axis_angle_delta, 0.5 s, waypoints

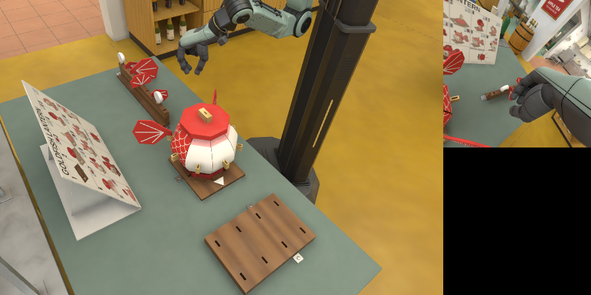R 440 136 996, 4 -3 -100, 92 -40 5, 13, tips 19 40 149, 31 72 150, 8 72 149, -13 48 79. Base. Camera 488 1043 1584, -13 -67 -73, -99 12 6

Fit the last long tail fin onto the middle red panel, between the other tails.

position: 12.4 -14.0 -1.2; rotation: 0.12 -0.07 -0.99 14.3; gripper: 1.3; thumb: 0.0 -0.1 0.0; index: 0.0 0.0 0.0; middle: 0.0 0.0 0.0; ring: 0.0 0.0 0.0
